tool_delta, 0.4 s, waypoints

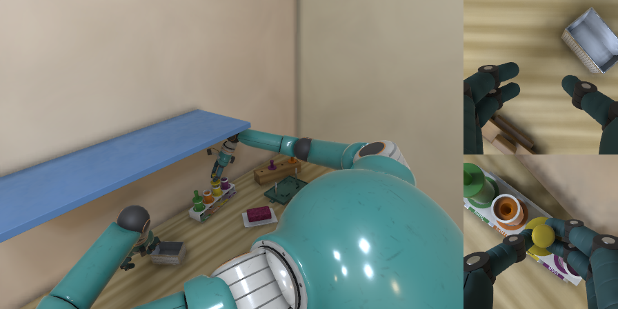R -151 609 984, -49 87 2, -3 -4 100, 7, tips 0 -12 145, 12 12 146, -12 12 146. L -352 583 535, -32 88 35, 78 3 63, 43, tips 0 30 145, 12 -30 147, -12 -29 147. Base. Camera 745, -5 45 89, 99 12 0

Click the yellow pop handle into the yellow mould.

R489499518500500500493t500509496i500492497m500493497 L500500500499501501501t500500500i500500500m500501500 B500500500
